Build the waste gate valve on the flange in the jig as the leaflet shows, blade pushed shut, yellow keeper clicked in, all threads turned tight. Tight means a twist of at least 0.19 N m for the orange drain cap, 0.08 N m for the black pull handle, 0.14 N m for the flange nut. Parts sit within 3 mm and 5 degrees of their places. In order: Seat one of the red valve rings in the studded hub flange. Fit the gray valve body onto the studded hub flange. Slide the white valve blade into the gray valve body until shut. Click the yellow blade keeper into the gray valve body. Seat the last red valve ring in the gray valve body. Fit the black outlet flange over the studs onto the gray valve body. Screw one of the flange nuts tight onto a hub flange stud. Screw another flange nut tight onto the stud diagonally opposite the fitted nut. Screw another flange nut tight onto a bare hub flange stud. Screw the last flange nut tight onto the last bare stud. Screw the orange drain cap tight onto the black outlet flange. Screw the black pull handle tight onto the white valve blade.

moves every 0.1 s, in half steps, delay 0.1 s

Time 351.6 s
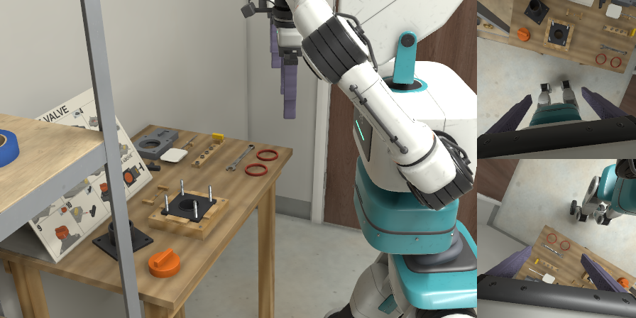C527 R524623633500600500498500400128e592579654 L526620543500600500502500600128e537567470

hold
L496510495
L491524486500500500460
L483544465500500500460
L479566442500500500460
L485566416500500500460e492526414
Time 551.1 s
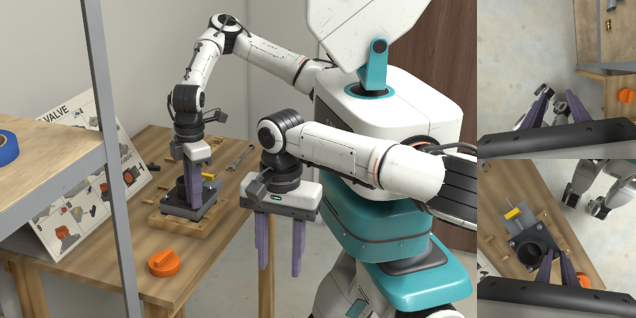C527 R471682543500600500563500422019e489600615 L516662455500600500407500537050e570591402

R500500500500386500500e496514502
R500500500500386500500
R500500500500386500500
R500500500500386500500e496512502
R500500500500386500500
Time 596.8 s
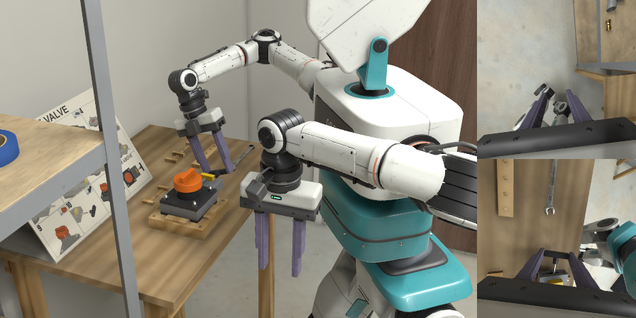C527 R484689593538591482582458461063e516619652 L516662455500600500407500537050e570591402

R499500494490502483500
R498500496494502491500
hold
hold
R498498496500500500517
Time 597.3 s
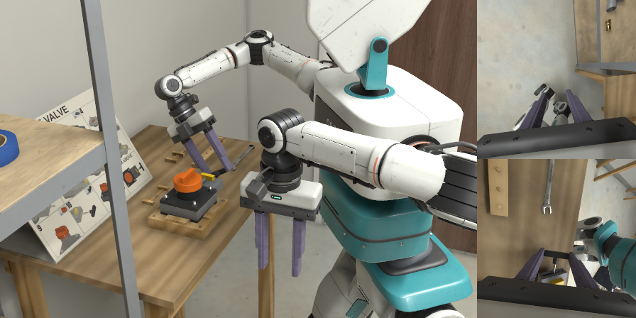C527 R485689593548585477576447464063e513619650 L516662455500600500407500537050e570591402

hold
hold
hold
hold
hold
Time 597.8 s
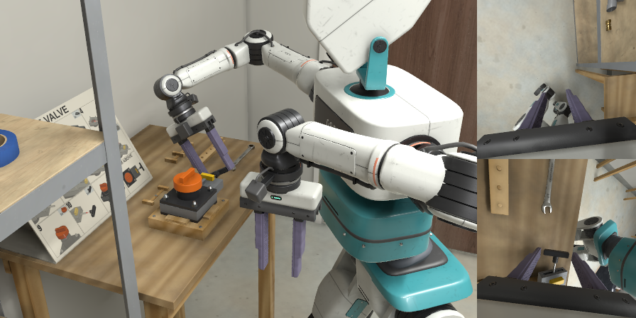C527 R484689593548585477576447464080e513619650 L516662455500600500407500537050e570591402

hold
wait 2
R495490504
R488478506499502502460
R487472508493504512460
R490474510485506524460
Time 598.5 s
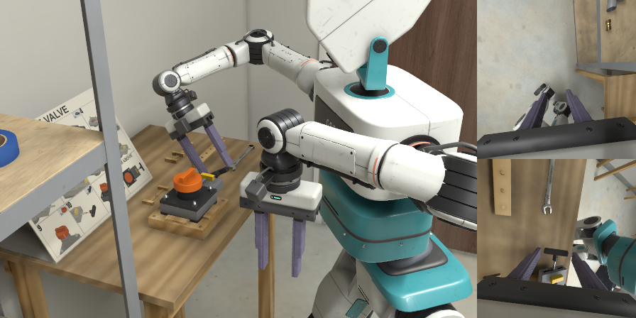C527 R482685594544586474578449464080e515619652 L516662455500600501407500537050e570591402

R498482509478510536500
R505492506471514546460
R511494506467514551460e643586539
R511492506467514551460e650598520
R509492504466516549500e649606494
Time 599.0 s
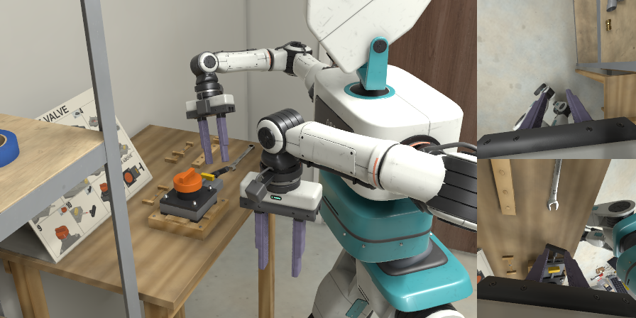C527 R484682596502585448590476464022e549638662 L516662455500600501407500537050e570591402

R510492507467516548500
R507494508472512544500
R501500506477510538500
R492510501484506521500
R486516499e503516492
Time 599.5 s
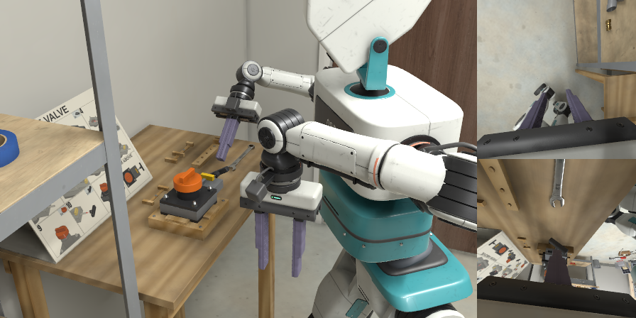C527 R484681597467564431590500457000e578658653 L516662455500600501407500537050e570591402

R483518500
R483518500
hold
hold
R500500500
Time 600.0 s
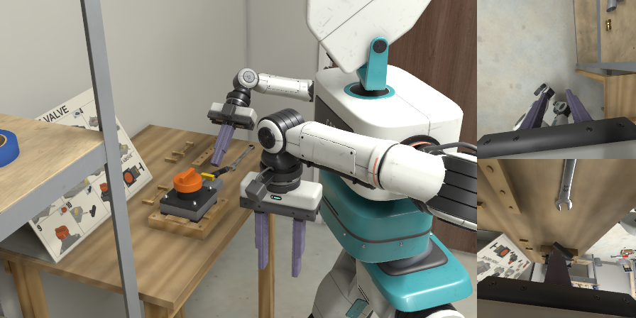C527 R481685597467564431590500457000e576659654 L516662455500600500407500537050e570591402

hold
R499504502
R488514506
R480526510
R485536506
R497538500e505512494
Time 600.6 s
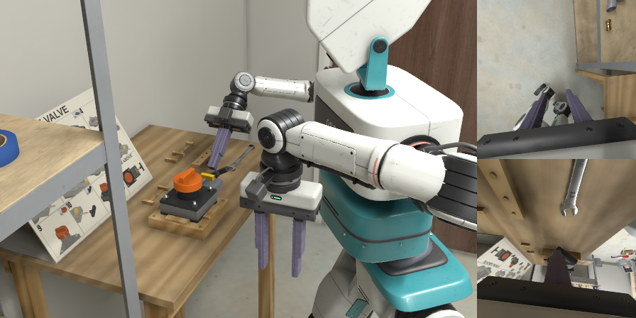C527 R478690598467564431590500457000e574658655 L516662455500600500407500537050e570591402

R512536494e521514488
R525530486e533498492
R539522481e540480497
R542508481e544472498
R543494479e544468498
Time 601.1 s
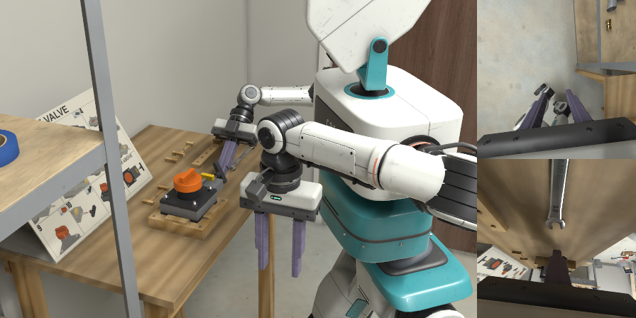C527 R485697595467564431590500457000e582656653 L516662455500600500407500537050e570591402

R539482481500500500500e540462500
R528472486e525462504
R517464490
R500460497
R486460505
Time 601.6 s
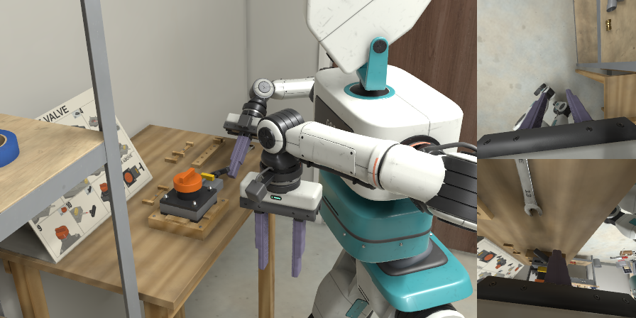C527 R492689592467565431590500456000e588649653 L516662455500600500407500537050e570591402

R472468511
R462480517
R457494521
R456506522
R460520520
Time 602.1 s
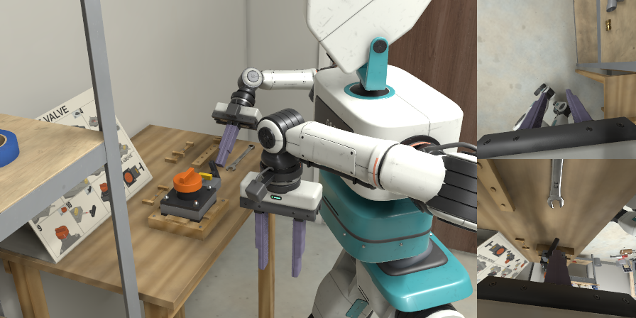C527 R482685596467564431590500457000e577647658 L516662455500600500407500537050e570591402

R469530514
R485536506e490510500
R497540500
R513540490
R528536483
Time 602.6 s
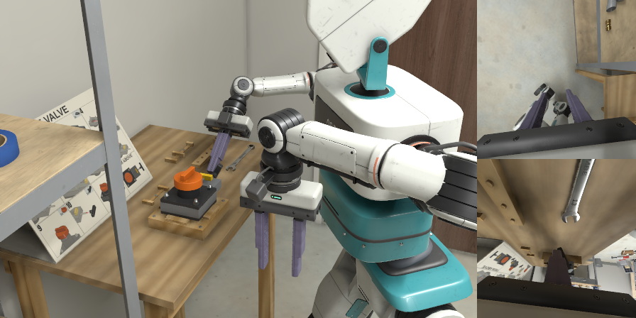C527 R479694598467564431590500457000e575648658 L516662455500600500407500537050e570591402

R539520481
R543508479
R543494479
R539482481
R528472486
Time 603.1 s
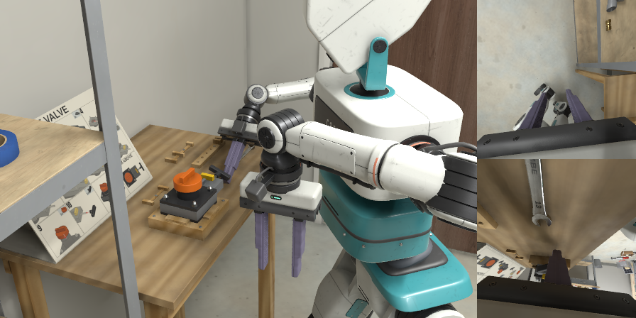C527 R490695593466564431590500456000e586647654 L516662455500600500407500537050e570591402

R517464490
R501462498e500502500
R486462505
R472468511
R462478517
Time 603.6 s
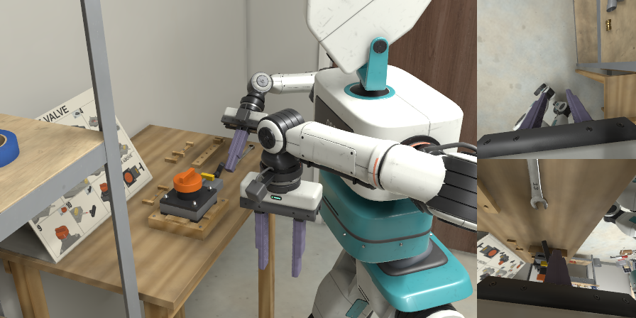C527 R489685593467565431590500457000e584646655 L516662455500600500407500537050e570591402

R456492519
R456506522
R463520520
R469530514
R485538506
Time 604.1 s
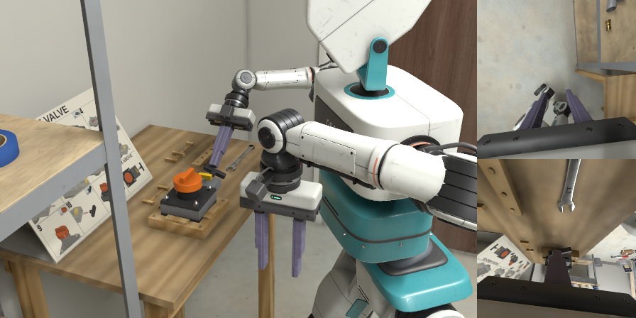C527 R478688598467564431590499457000e574645659 L516662455500600500407500537050e570591402

R497542500e502512497
R513540490e515512494
R526534482
R537522480
R543508479
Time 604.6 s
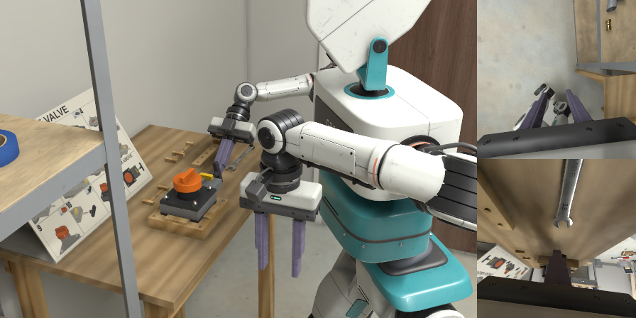C527 R483697595467564431590500457000e578647657 L516662455500600500407500537050e570591402

R544494481
R540482480
R529472484
R516464492
R500460500e503502500
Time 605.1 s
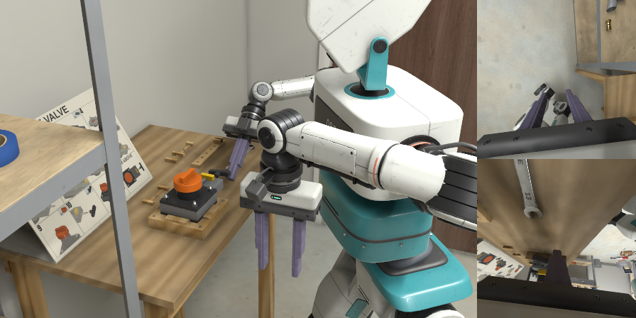C527 R492691591467565431590500456000e588645654 L516662455500600500407500537050e570591402

R486462505
R472468511
R462478517
R457494521
R456506522
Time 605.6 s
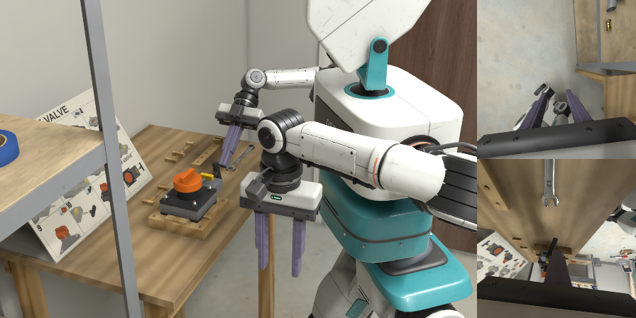C527 R484684595467564431590500457000e580644658 L516662455500600500407500537050e570591402

R461520519
R470530513
R485536506
R497540500e501508498
R512542491
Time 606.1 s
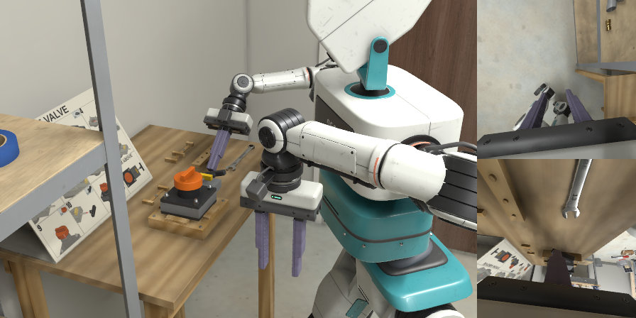C527 R478692598467564431590500457000e574644659 L516662455500600500407500537050e570591402

R528536483
R537520480
R543508479
R543494479
R539482481
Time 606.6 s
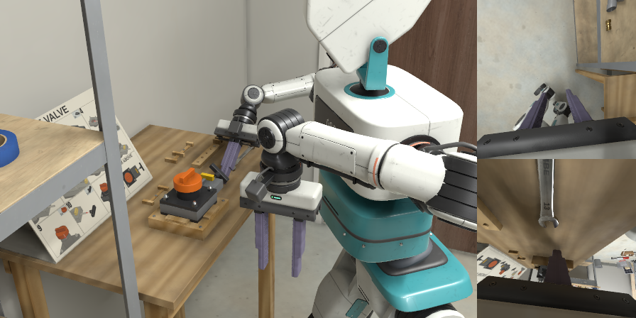C527 R487696593467564431590500456000e583645656 L516662455500600500407500537050e570591402

R529472484
R517464490e520500493
R501460498e506502499
R486462505e485500506
R472468511
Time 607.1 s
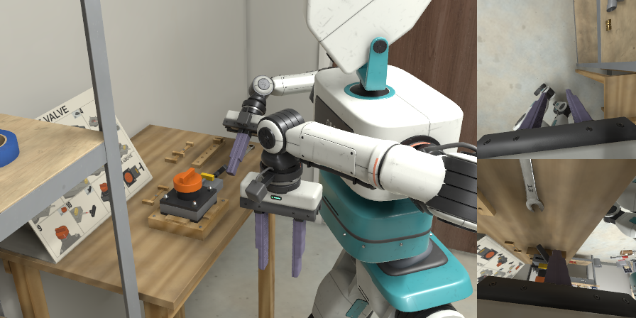C527 R491687592467565431590500456000e586644655 L516662455500600500407500537050e570591402

R461478519
R457494521
R457504521
R473504512
hold
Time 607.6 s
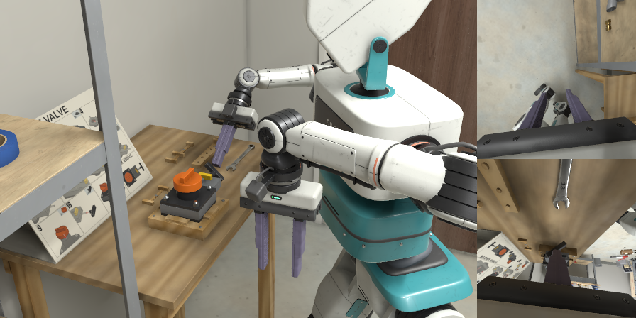C527 R481685596467564431590500457000e576643659 L516662455500600500407500537050e570591402

R500500500
hold
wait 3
R502502501
hold
hold
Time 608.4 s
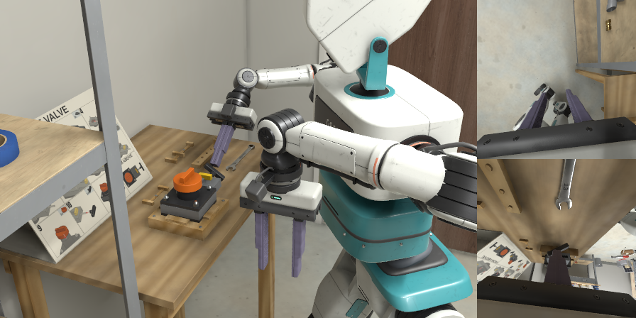C527 R481685597467564431590500457000e577643659 L516662455500600500407500537050e570591402

hold
R504492508
R509486514500500503540
R512490511508500516540
R513500502516500529540
R512510494519500539540e567528463
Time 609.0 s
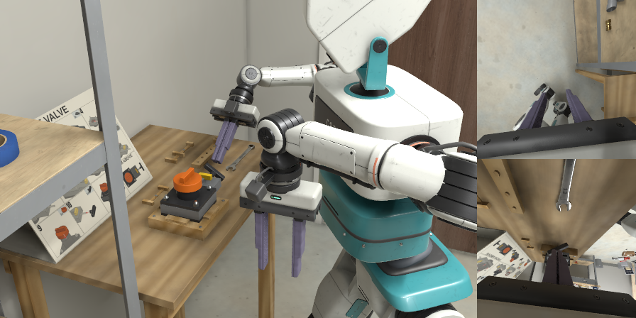C527 R483683599462564434590509457024e585645656 L516662455500600500407500537050e570591402

R510514490519500542540e568520459
R507510490517500535533e558496469
R508508493514500528500e545482476
R504506495508500516500e525488486
hold
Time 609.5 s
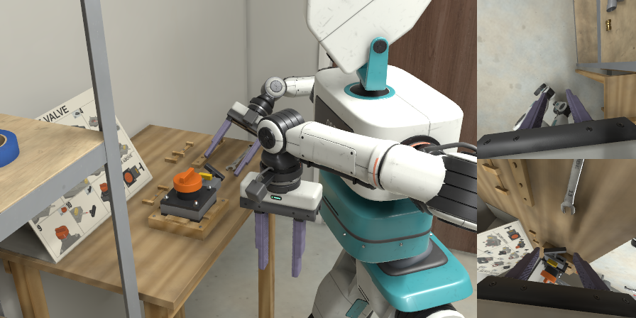C527 R485686596442558443581543461086e599645648 L516662455500600500407500537050e570591402

R500500500
hold
hold
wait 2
R489506494502496507500e490490510
R478514486506492515500e478484519
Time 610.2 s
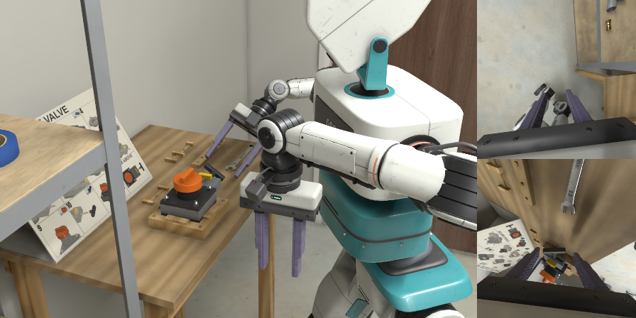C527 R485686596441558443581545461086e598644649 L516662455500600500407500537050e570591402

R475518484508492516500e472482521
R476516485506494515500e472480521
R487510490504496508500
hold
hold
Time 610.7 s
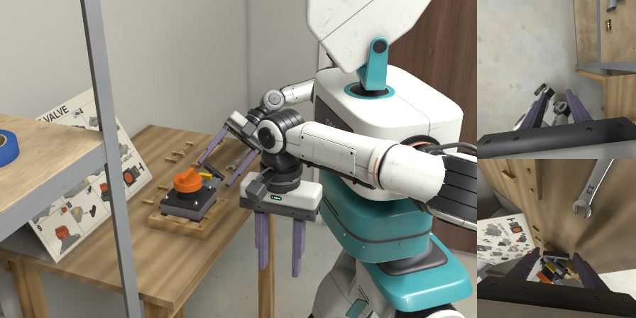C527 R480690593438554443577555469086e592640653 L516662455500600500407500537050e570591402

R500500500500500500460
R500500500500500500460
R500500500500500500460
hold
R500500500500500500460
R500500500500500500460
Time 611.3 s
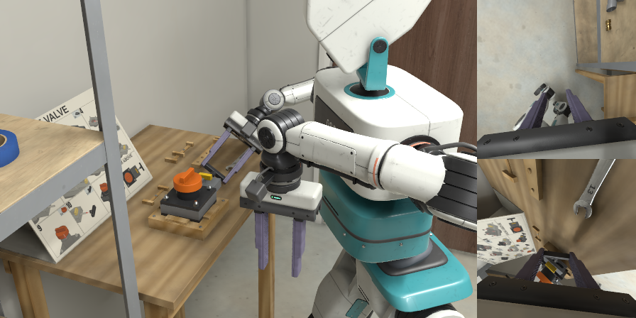C527 R480690593438554443577555469063e592640653 L516662455500600500407500537050e570591402

R500500500500500500490
R500500500500500500490
R500500500500500500490
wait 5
R501500498494500491500
R503500500492500481500
R501500498489500474500
R501502498487500470500
R502500497487500468500
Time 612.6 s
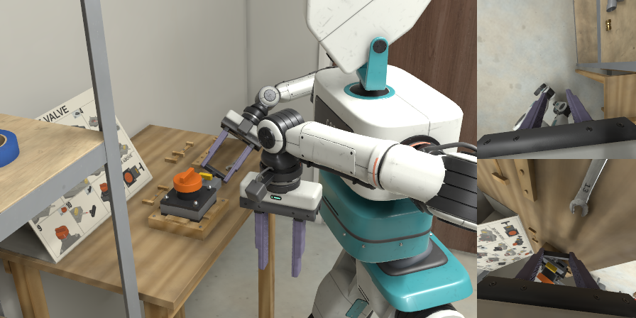C527 R480690593447559439585541465063e585637657 L516662455500600500407500537050e570591402

R504500498486500469500
R502500497486500472500
R502500497488500476500
R501498498492498481500
R501498498494498488500
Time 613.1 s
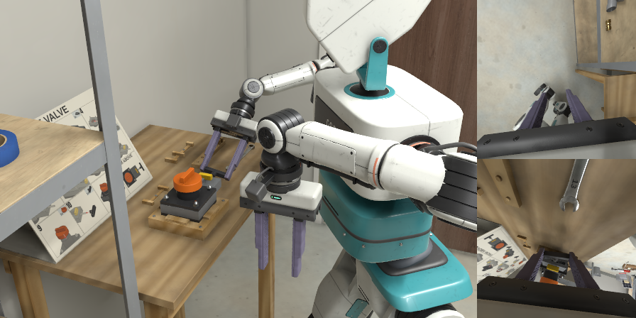C527 R481690592463564433592513462063e576635660 L516662455500600500407500537050e570591402

hold
hold
R501500498492500487500
R501500498488500479500
R501498498492498484500
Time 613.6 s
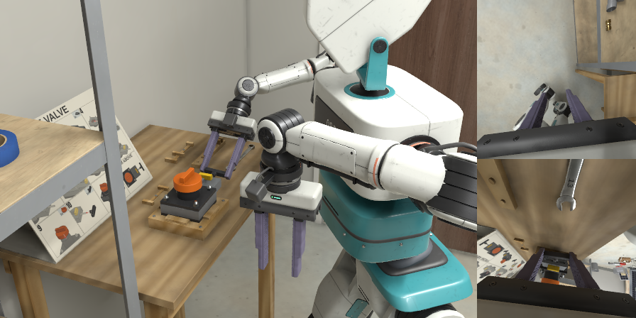C527 R481690592470565430592502462063e571634662 L516662455500600500407500537050e570591402

hold
hold
R501500498
R501500498496500499500
R501500498495500496500
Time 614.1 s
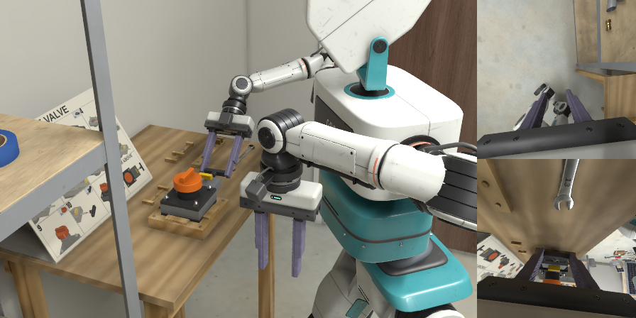C527 R481690592472565429592498462063e571634662 L516662455500600500407500537050e570591402

hold
hold
hold
hold
R501500498499500502521
hold
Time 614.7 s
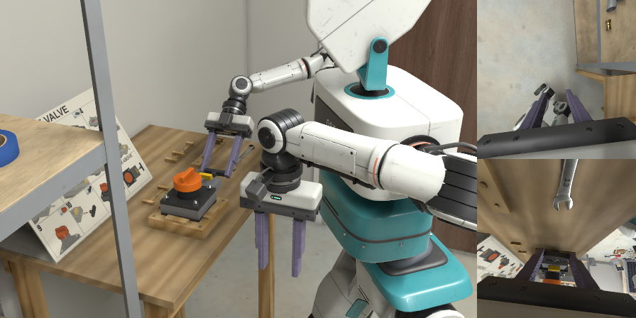C527 R481690592472565429592498462063e571634662 L516662455500600500407500537050e570591402

hold
hold
hold
hold
R499498502
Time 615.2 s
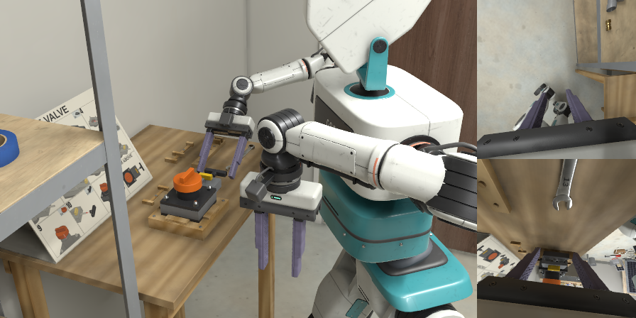C527 R481690592472564429592497462084e571634662 L516662455500600500407500537050e570591402

R503492510
R507484518
R510474527
R512462534e523510492
R513450532
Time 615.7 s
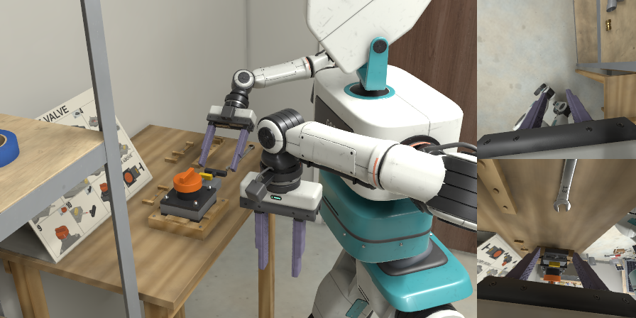C527 R483684598472564429592497462084e575635660 L516662455500600500407500537050e570591402

R513440530
R510438527
R508442523
R507454518
R506470512
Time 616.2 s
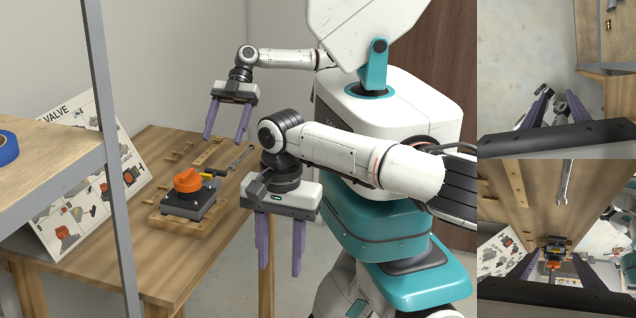C527 R486668605472564429592497462084e579635660 L516662455500600500407500537050e570591402

R502486504
R499496502
hold
R500500500
hold
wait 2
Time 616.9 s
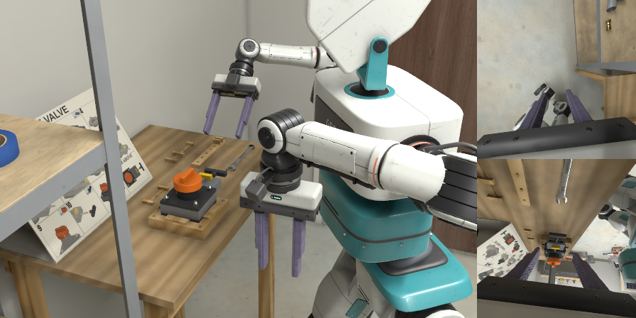C527 R486666606472564428592497462084e579635660 L516662455500600500407500537050e570591402

hold
hold
R497500500
hold
hold
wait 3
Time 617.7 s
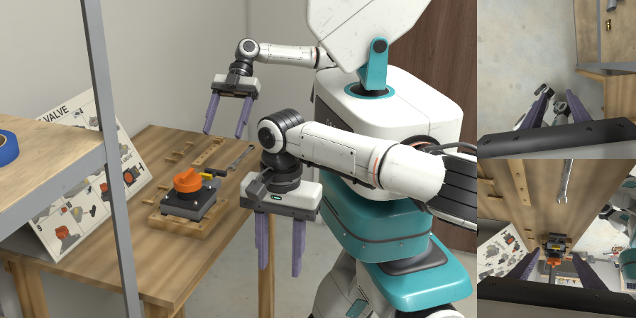C527 R486666606472564429592497462084e579634660 L516662455500600500407500537050e570591402

hold
hold
hold
hold
hold
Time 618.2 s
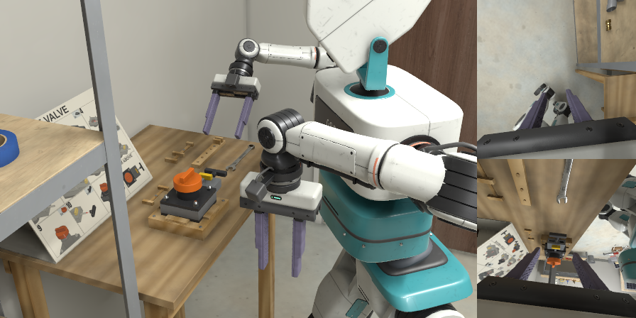C527 R486666606472564429592497462084e579634660 L516662455500600500407500537050e570591402

done
